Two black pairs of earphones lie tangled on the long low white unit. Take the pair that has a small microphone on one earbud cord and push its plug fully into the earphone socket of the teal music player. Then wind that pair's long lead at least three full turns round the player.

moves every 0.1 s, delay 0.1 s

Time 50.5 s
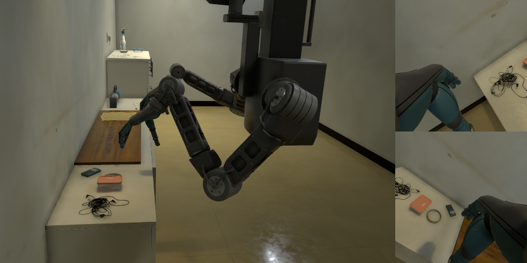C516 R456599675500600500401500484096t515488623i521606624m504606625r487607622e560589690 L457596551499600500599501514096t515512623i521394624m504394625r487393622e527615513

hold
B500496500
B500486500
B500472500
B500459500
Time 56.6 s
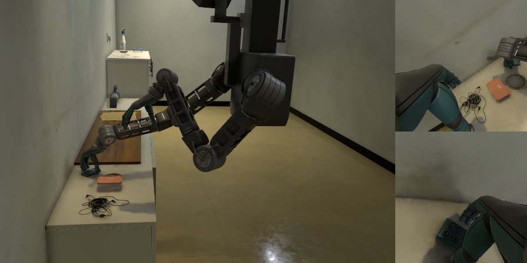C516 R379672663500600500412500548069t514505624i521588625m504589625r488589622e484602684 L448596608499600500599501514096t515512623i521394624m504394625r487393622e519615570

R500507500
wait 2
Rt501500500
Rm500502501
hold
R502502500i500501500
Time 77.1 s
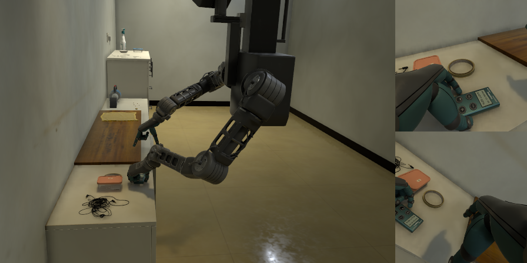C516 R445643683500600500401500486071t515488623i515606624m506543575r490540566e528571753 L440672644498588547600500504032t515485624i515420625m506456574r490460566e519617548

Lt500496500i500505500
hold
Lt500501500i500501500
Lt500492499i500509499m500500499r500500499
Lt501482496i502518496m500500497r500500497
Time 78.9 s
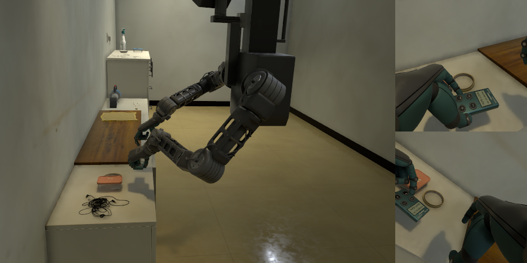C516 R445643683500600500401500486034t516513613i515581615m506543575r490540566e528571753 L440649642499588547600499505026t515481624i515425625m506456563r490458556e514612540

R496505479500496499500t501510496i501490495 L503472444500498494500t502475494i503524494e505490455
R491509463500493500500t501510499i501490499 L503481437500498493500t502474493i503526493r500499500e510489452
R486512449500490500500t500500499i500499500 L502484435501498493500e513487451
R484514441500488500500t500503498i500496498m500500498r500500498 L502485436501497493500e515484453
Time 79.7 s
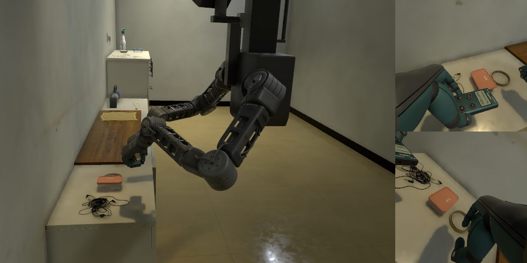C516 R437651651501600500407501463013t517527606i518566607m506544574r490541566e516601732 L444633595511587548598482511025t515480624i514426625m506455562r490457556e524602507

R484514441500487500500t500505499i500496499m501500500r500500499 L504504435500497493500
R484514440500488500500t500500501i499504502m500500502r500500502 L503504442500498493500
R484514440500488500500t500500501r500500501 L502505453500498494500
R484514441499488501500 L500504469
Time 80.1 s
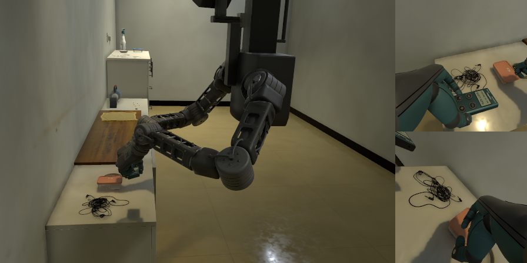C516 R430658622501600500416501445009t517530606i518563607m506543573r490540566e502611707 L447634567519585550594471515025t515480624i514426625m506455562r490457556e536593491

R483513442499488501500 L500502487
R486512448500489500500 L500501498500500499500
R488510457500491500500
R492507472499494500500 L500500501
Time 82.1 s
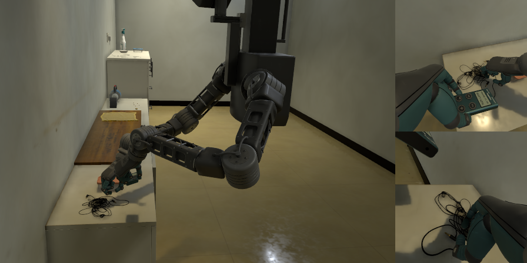C516 R424669593501600500430500429006t517532606i518563607m506543574r490540566e493611684 L447635561520584550594468516025t514480624i514426625m506455562r490457556e537592490

R500517500t501503499i501496499m500500499r500500499
R500512500t500498501i500501501m500501501r500500501
R500507500t500499501
R500506500
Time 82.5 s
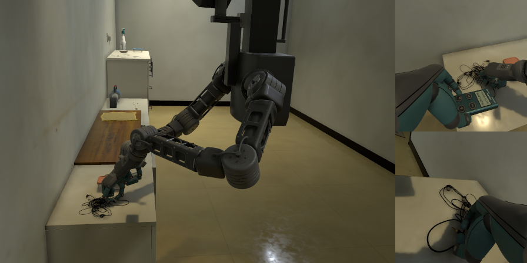C516 R424676593500600500430500428005t518533606i518561608m506544574r490540566e494612682 L447635561520584550594468516025t514480624i514426625m506455562r490457556e537592490

hold
hold
hold
Ri499500500
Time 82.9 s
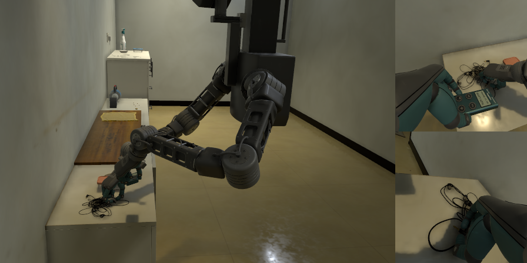C516 R424677593500600500430500428006t518532607i518562608m506544574r490540567e494612682 L447635561520584550594468516025t514480624i514426625m506455562r490457556e537592490

hold
hold
hold
R500502500
R500504500
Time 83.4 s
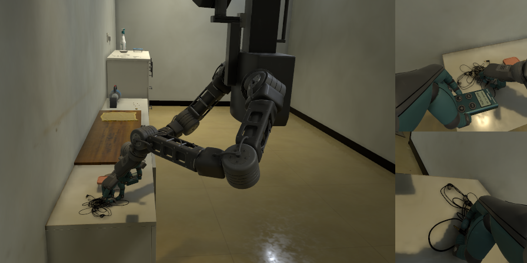C516 R424677593500600500430500428006t518532607i518562608m506544574r490540567e494612682 L447635561520584550594468516025t514480624i514426625m506455562r490457556e537592490

hold
hold
hold
R501499500
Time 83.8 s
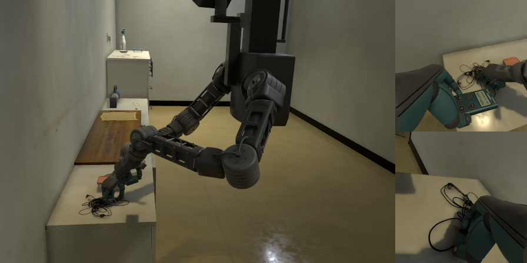C516 R424678593500600500430500428006t518532607i518562607m506544574r490540567e494612681 L447635561520584550594468516025t514480624i514426625m506455562r490457556e537592490

R500498500
R498498499
R496499498i500500501
R496501498
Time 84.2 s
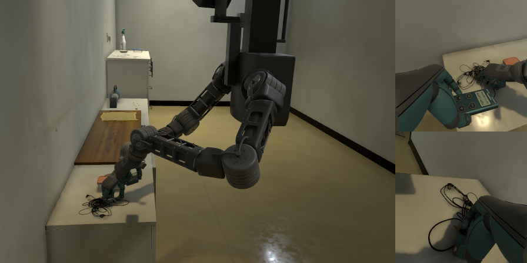C516 R423677593500600500430500428006t518532607i518562608m506544574r490540567e494612681 L447635561520584550594468516025t514480624i514426625m506455562r490457556e537592490

R498504498
Ri500500499
hold
hold
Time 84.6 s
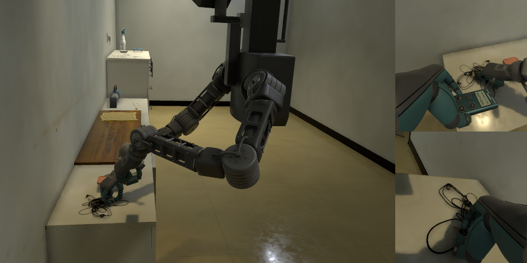C516 R422678592500600500430500428005t518532607i518561607m506544574r490540567e493612680 L447635561520584550594468516025t514480624i514426625m506455562r490457556e537592490

hold
hold
R501499500i500501501
R500497500i499501502
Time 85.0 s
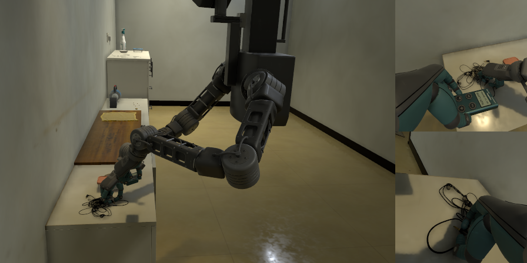C516 R422678592500600500430500428005t518533606i518561607m506544574r490540567e493612680 L447635561520584550594468516025t514480624i514426625m506455562r490457556e537592490

R498498499
R496499498i499501501
R496502499
R498504500i500500499
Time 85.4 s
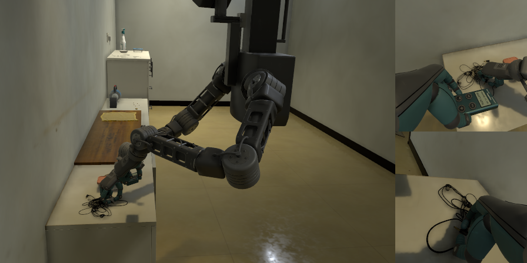C516 R421677592500600500430500428006t518532607i518562609m506544574r490540567e493611679 L447635561520584550594468516025t514480624i514426625m506455562r490457556e537592490

hold
hold
hold
hold
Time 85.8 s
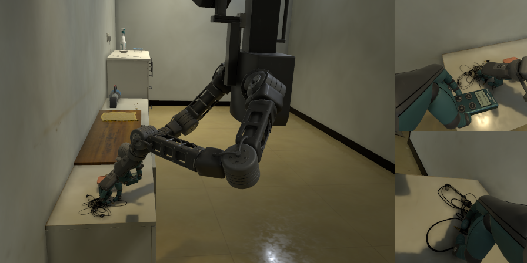C516 R421678592500600499430500428006t518532607i518562607m506544574r490540567e493611679 L447635561520584550594468516025t514480624i514426625m506455562r490457556e537592490

Rt500505500i501496501
hold
Ri501495500
Ri500495500
Ri500495500 L501500500
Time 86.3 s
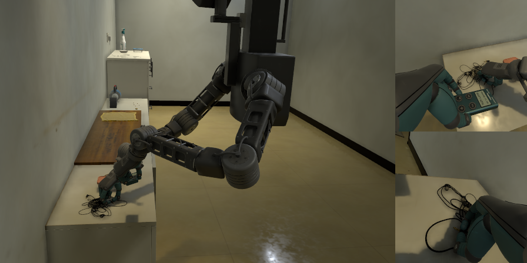C516 R421678592500600499430500428000t518537607i519558608m506544574r490540567e493611679 L447635561520584550594468516025t514480624i514426625m506455562r490457556e537592490

Rt500497500i500499500
Rt500501498i500497498m500500499r500500498
Rt501503498i501496498m500500497r500500497
Rt500504498
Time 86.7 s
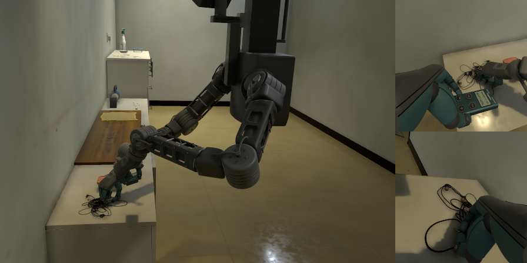C516 R421678592500600499430500428000t518536607i519556608m506544574r490540566e493611679 L447635561520584550594468516025t514480624i514426625m506455562r490457556e537592490

Rm500500497r500500497
R501502500m500500497r500500497
Ri500497499m500500497r500500497
Rm500500497r500500497
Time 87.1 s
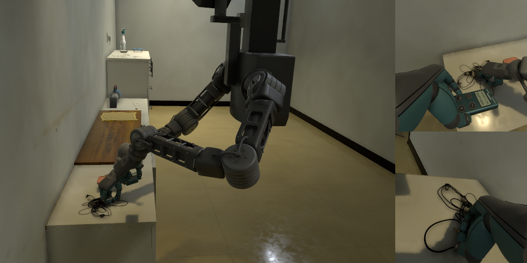C516 R421678592500600500430500428000t518537606i519554607m506544570r490540562e493611679 L447635561520584550594468516025t514480624i514426625m506455562r490457556e537592490

R501500500m500500497r500500497
R501496501
R501492501m500500497r500501498
R500490500
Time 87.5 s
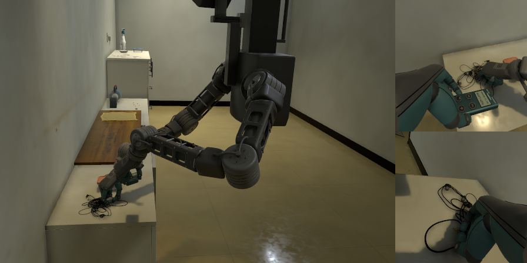C516 R421677592500600500430500428000t517537606i519554608m506544566r490540558e493611680 L447635561520584550594468516025t514480624i514426625m506455562r490457556e537592490

R499489499
R499488499
R500491500
hold
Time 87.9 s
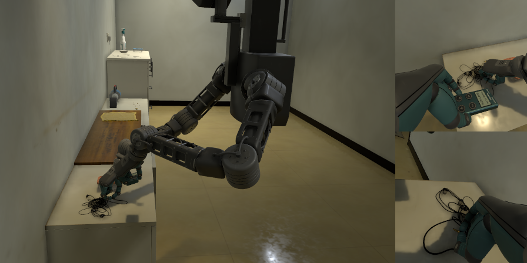C516 R421672592500600500430500428000t517537606i519554608m506544564r490541557e492611681 L447635561520584550594468516025t514480624i514426625m506455562r490457556e537592490

R500499500
hold
hold
hold
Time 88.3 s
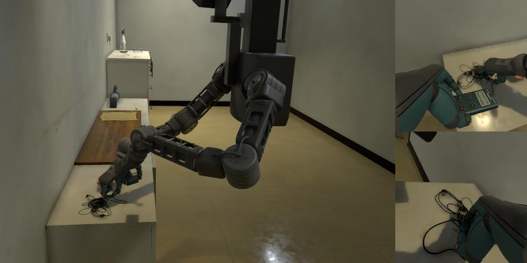C516 R421672592500600500430500428000t517537606i519554608m506544564r490541557e492610681 L447635561520584550594468516025t514480624i514426625m506455562r490457556e537592490

hold
hold
Rt501503499i501496498r500501500
hold
hold
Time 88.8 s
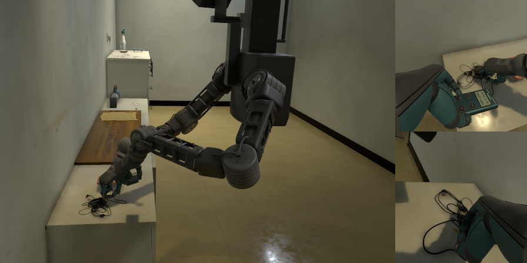C516 R421672592500600500430500428000t518537606i519554608m506544564r490542557e492610681 L447635561520584550594468516025t514480624i514426625m506455562r490457556e537592490

hold
R500488500t500506497i501494496m500500501
R501476500t502514492i503487491r500500501
R505469502499506500500t503522485i505479483
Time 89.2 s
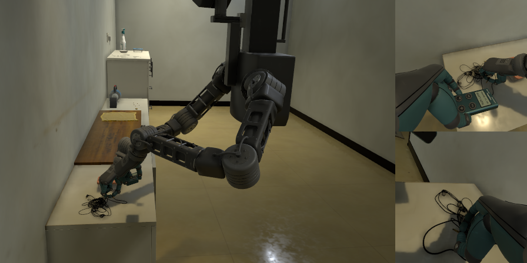C516 R421670592500600500430500428000t518537606i519554608m506544564r490542557e492610681 L447635561520584550594468516025t514480624i514426625m506455562r490457556e537592490

R511472505498512500500t504525482i506477480m500501499r500500499
R516477505497516500500i506476480
R519483505496517499500m500501498r500501498
R518486505496517499500
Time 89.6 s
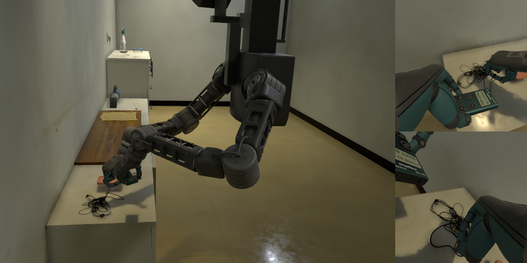C516 R426658593500600496419498441000t518538606i519554608m506545564r490542557e496613687 L447635561520584550594468516025t514480624i514426625m506455562r490457556e537592490

R517486505496517499500
R516486505496517500500e514509503
R517487505497517500500e514508502
R518487505497517499500
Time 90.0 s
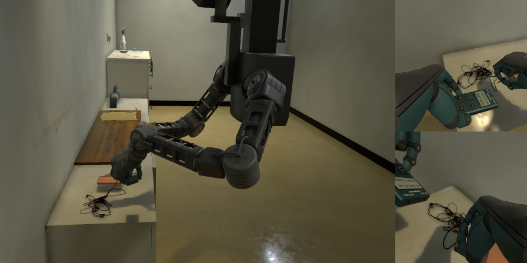C516 R433652595500600490408496460000t518538606i519554608m506545563r490543556e501617688 L447635561520584550594468516025t514480624i514426625m506455562r490457556e537592490

R518487504496517499500
R518486504496517499500 Lt500475493
R517485503496518499500
R517484499497517500500
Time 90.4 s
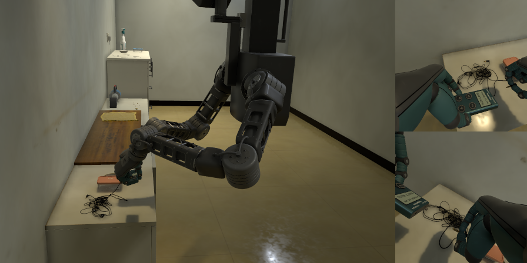C516 R441646597498599484401496488000t518538606i519554608m506545563r490543556e510621686 L447635561520584550594468516025t513480624i514426625m506455562r490457556e537592490

R517483492497515500500e501502487
R512483483498509500500e488496486 Lt504475494
R504485478e485494483
R500492484e491496486
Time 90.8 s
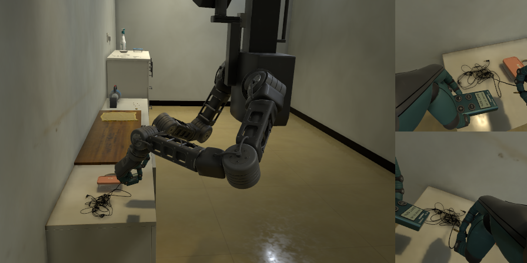C516 R447639593494598481400495506000t518538606i519554608m506545563r490543556e508621680 L447635561520584550594468516025t512480624i514426625m506455562r490457556e537592490

hold
R501501500
hold
hold
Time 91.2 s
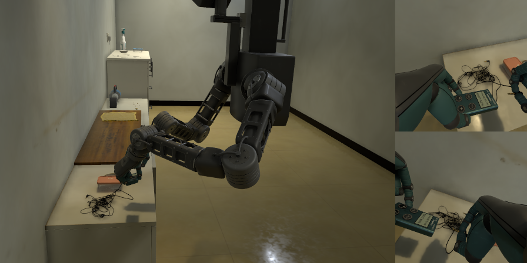C516 R447638590495598481400496506000t518538606i519554608m506545563r490543556e507621679 L447635561520584550594468516025t513480624i514426625m506455562r490457556e537592490

hold
hold
hold
hold
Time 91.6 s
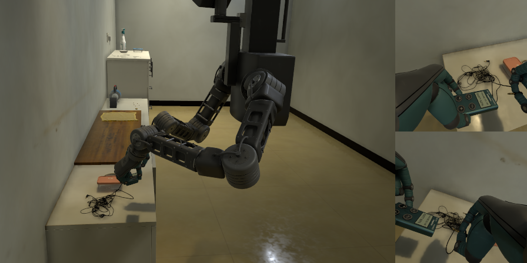C516 R447638590495598481400496505000t518538606i519554608m506545563r490543556e507621679 L447635561520584550594468516025t513480624i514426625m506455562r490457556e537592490

hold
hold
hold
R501500498 Lt504474493
R502502497500501500500
